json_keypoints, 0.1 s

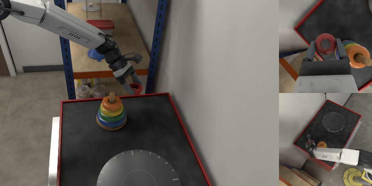R 706 64 117, 54 -42 -73, -60 -80 1, 55. Camera 530 -578 670, 22 72 -66, 97 -21 9
{"arm": {"points": [641.0, 114.2, 204.6, 728.8, 94.0, 116.9, 683.5, 34.3, 117.4]}}

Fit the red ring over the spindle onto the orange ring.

{"arm": {"points": [624.3, 92.9, 235.9, 711.9, 81.5, 148.2, 679.9, 23.8, 148.6]}}
